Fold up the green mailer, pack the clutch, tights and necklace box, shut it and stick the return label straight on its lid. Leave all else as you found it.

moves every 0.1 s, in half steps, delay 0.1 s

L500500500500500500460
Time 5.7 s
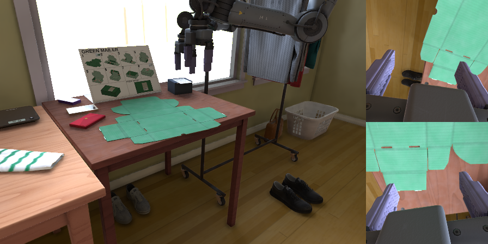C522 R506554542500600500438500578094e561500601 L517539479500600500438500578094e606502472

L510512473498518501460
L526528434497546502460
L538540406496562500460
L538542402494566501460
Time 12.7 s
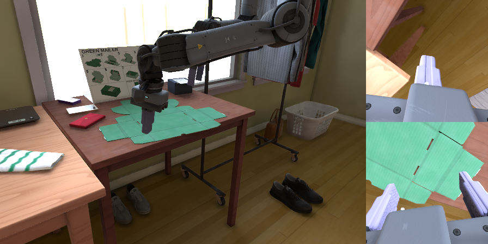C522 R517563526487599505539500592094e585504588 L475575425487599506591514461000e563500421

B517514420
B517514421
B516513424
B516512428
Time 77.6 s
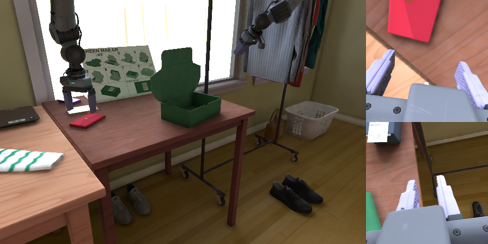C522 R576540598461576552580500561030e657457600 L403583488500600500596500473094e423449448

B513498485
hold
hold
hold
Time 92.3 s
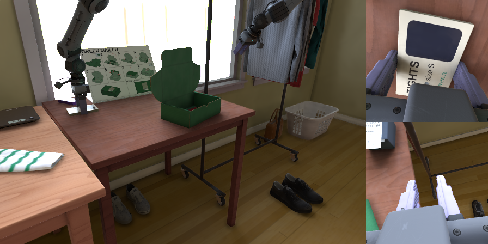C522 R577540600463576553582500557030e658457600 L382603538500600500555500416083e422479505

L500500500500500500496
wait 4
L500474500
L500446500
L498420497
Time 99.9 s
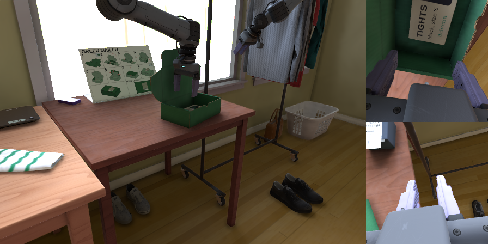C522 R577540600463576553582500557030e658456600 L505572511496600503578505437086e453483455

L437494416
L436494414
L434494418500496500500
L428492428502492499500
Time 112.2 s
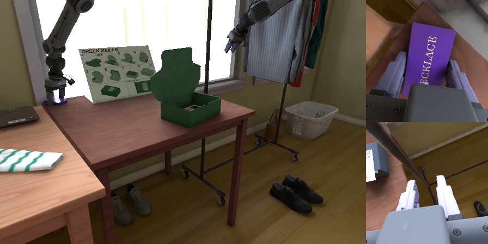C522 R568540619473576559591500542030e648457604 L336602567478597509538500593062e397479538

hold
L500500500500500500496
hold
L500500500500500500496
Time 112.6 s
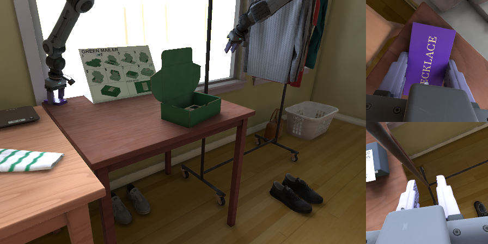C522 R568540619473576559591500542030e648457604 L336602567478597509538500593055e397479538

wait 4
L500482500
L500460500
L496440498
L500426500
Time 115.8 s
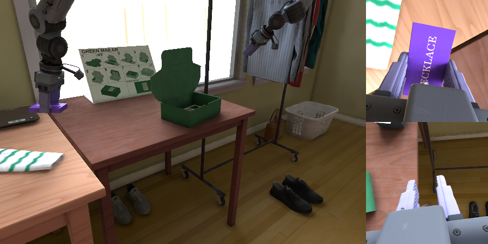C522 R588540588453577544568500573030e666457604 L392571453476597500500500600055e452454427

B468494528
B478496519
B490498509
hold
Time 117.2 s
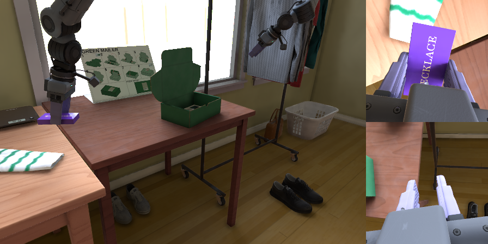C522 R592540583450576540563500578030e670457605 L409572435476597498493500600055e475455409

L535532577e518548515
L546536591501502502500e521554520
L555532602503500501500e527560523
L562526607503496501500e537566527
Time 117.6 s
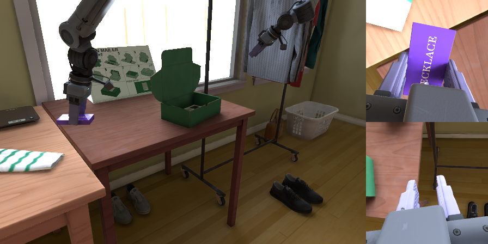C522 R592540583450576541563500578030e670457605 L416579451476597499495500600055e478465413

L569520606503492501500e547570528
L574510598502486499500e558572529
L573500582502480499500e571570526
L571492563501474502500e583566523
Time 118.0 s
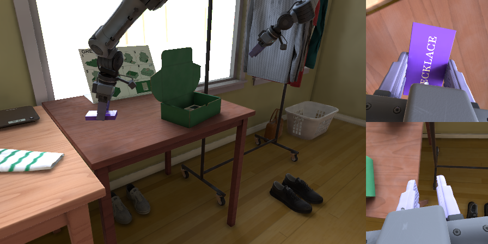C522 R593540583450576541563500578030e670457605 L431583474476597499489498599055e488480419

L568486541501472502500e597560520
L567482523501470502500e608552518
L567480507501466502500e615540514
L571478491501462502500e619526509
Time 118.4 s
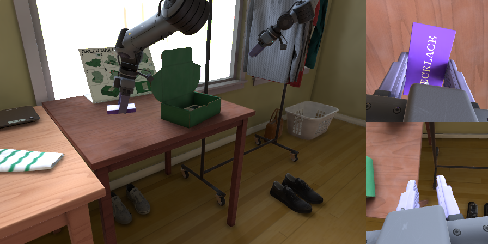C522 R592540583450576541563500578030e670457605 L446580484476597495468497595055e509493423

L571476479501462502500e609510501
L564476472501464502500e590496492
L556478469501468502500e570488485
L551480468500470500500e555484479
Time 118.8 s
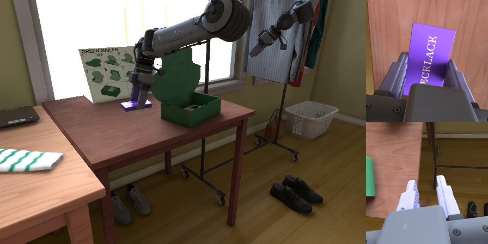C522 R593540583450577541563500578030e670457605 L462575480478597490443496582055e533496424

L548480467500474500500e544480477
L543480470501476502500e537478476
L536484474500480500500e529480478
L527490482500486500500e516486484
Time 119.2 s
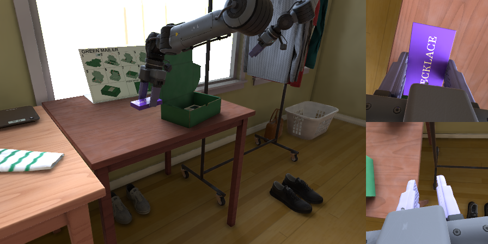C522 R592540583450576540563500578030e670457605 L472571473480597486427495568055e545492419

L515494489e510490489
L507498496500498500500e504496495
Le499500498
hold
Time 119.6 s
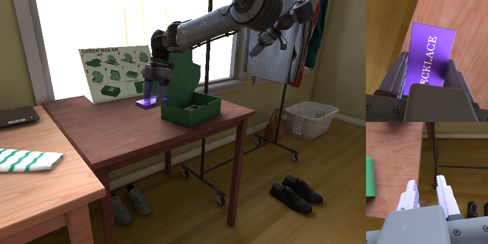C522 R593540583450576540563500578030e670457605 L477569471481597485423495563055e547490417

hold
hold
hold
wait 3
L525502539
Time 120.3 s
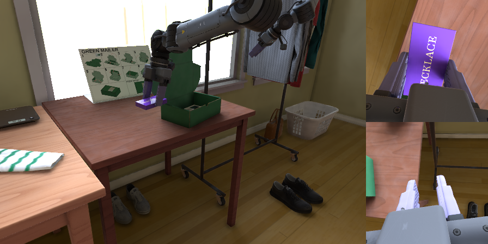C522 R593540583450576540563500578030e670457605 L476569471481597485423495563055e547490417

L551504575
L558504584
L560504583
L563506584
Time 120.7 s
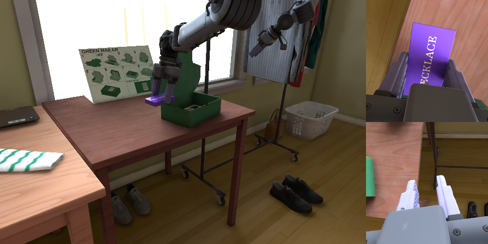C522 R592540583450576540563500578030e670457605 L485570483480597484423494563055e531490413

L563506584
L563506584
L563506584
L561504585
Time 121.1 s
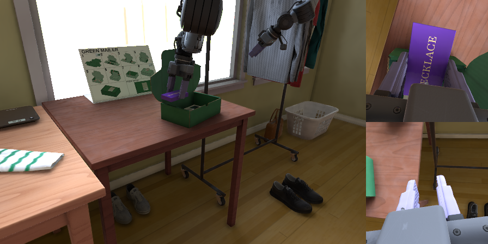C522 R592540583450576541563500578030e670457605 L498571501480597484423494563055e514494423

L560506583
L557518578
L550530570
L533540548
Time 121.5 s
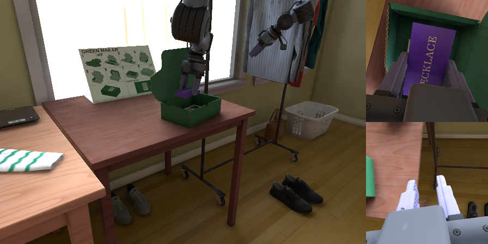C522 R592540583450576541563500578030e670457605 L511574519481597484423495563055e510501441

L516548523
L506552506
L501554502
L498554501500500500500
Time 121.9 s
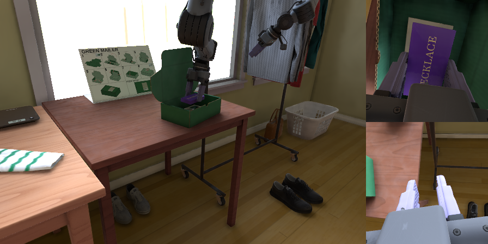C522 R592540583450576541563500578030e670457605 L516584526481597484423495563055e514504450

L498550501
L498530501
L500510500
hold
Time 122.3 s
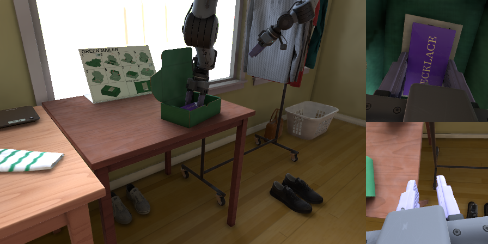C522 R593540583450576541563500578030e670457605 L516594527481597484423495563055e518505453

hold
L500498500500500500515
hold
hold
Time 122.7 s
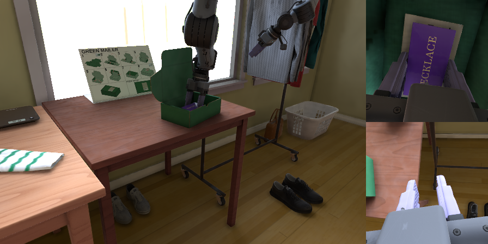C522 R593540583450576540563500578030e670457605 L516594527481597485423495563055e518505453

hold
hold
hold
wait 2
L500464500
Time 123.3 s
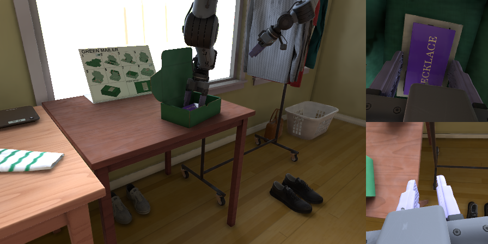C522 R593540583450576540563500578030e670457605 L516594527481597484423495563070e518505453

L499428498
L496418493
L489422481500500500496
L469436455
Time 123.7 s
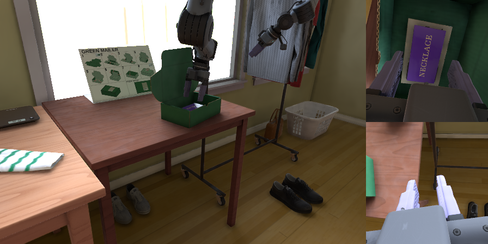C522 R592540583450576540563500578030e670457605 L515580525481597485423495563070e513504449

L448452426
L436470410
L431480406498500501496
L431484406
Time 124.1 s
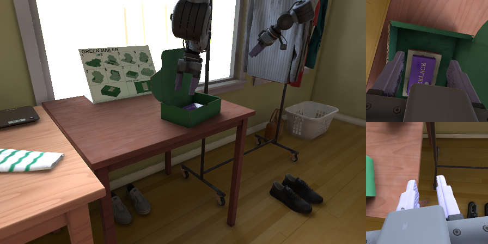C522 R592540583450576540563500578030e670457605 L504570509481597485422495563063e510498433

L429486407500500500496
L429486407
L431486406501500502496
L429486407
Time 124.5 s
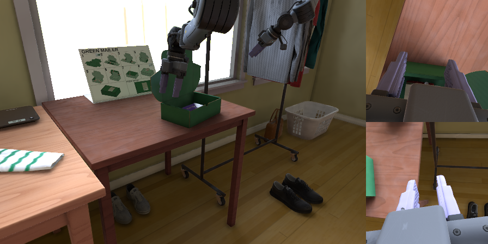C522 R593540583450577540563500578030e670457605 L488567489482597485423495563055e524492416

L434486411498504501496
L456486436498522504500e566482494
L478484466496546509496e514466460
L500480496495568512500e459446426
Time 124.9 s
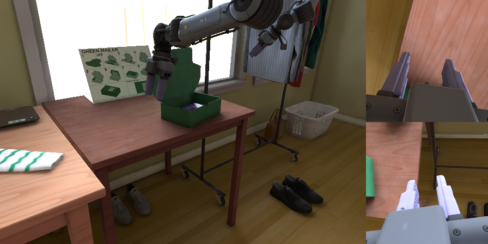C522 R593540583450576541563500578030e670457605 L477563472478597487431494572047e547489415

L519480521497582511496e410428409
L527480526495586512500e371418413
L530480527495588512496e365420440
L533480529496588509500e384428464
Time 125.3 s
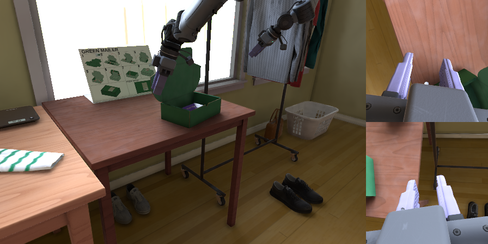C522 R592540583450576540563500578030e670457605 L481559476465594501486493599039e529474398

L532480528496588509497
L532482528495588512500
L531482526495580512500
L520490514497550506500
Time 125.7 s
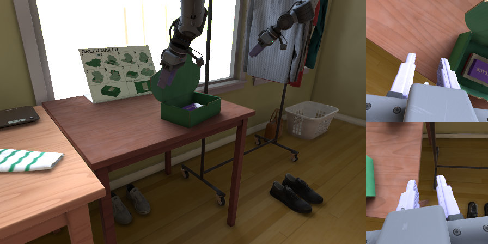C522 R592540583450576540563500578030e670457605 L488554482465591522551499586036e508461392

L506496506
L501500502
hold
hold
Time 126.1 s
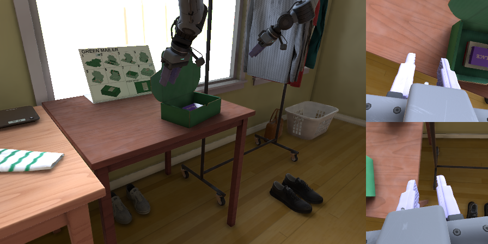C522 R593540583450576541563500578030e670457605 L489554483467591526563500578036e504457392

B493506500
B481515501
L502500492 B470524501
B462530502
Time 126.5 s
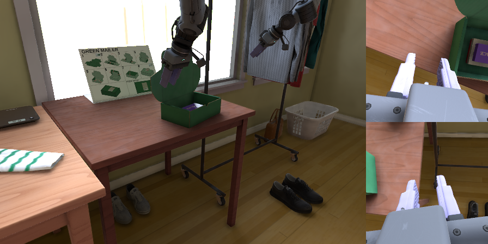C522 R594540577450576540562500578030e671457601 L491554477467591526562500578036e505457387

B461531502
B465528501
B475521501
B487510501
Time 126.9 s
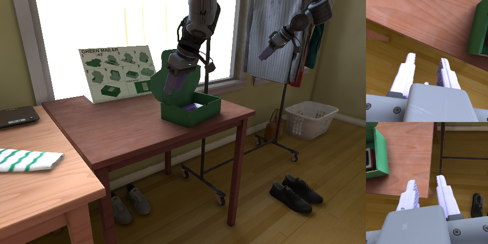C522 R598540556450577540562500578030e675457581 L496554455467591526562500579036e510457367

hold
hold
hold
hold
